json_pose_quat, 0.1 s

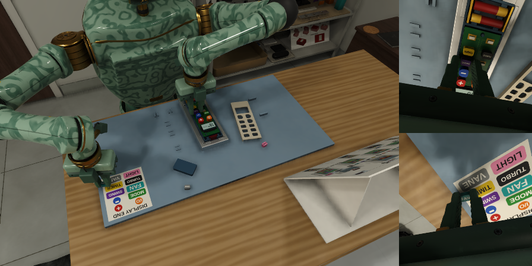R 572 -273 834, 0 1 -100, 36 93 1, 15. L 455 58 867, 0 0 -100, 6 100 0, 21. Base. Camera 989 -180 1468, -57 27 -78, 42 91 0
{"right": {"position": [0.572, -0.273, 0.834], "rotation": [0.002, 0.185, 0.983, 0.003], "gripper": 0.015}, "left": {"position": [0.455, 0.058, 0.867], "rotation": [0.002, -0.028, -1.000, -0.002], "gripper": 0.021}, "base": [0.000, 0.000, 0.000]}

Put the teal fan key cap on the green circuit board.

{"right": {"position": [0.572, -0.272, 0.861], "gripper": 0.009}, "left": {"position": [0.454, 0.058, 0.885], "rotation": [0.002, -0.028, -1.000, -0.001]}}
